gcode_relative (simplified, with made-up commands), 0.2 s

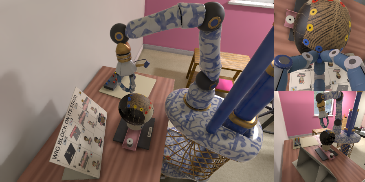R 343 294 329, -22 7 -97, -9 99 9, 4, tips 0 -10 145, 8 6 146, -9 5 146. Base. Camera 51 697 823, 37 -59 -71, -84 -55 2

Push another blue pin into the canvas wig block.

G91 G1 X-5.7 Y1.7 Z-3.3 A-0.5 B-1.0 C0.0 S30.3
M100 (middle) 0.1 -0.8 -1.1
